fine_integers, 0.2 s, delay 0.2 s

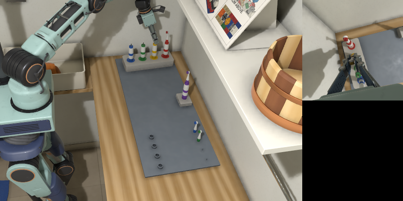R 616 469 164, 35 1 -94, 3 -100 0, 13. Base. Camera 204 -951 1132, 20 69 -69, 97 -22 6
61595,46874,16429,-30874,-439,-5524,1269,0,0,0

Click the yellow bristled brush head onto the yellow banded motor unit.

61543,46816,16391,-31017,-471,-5332,2589,-21,3,0
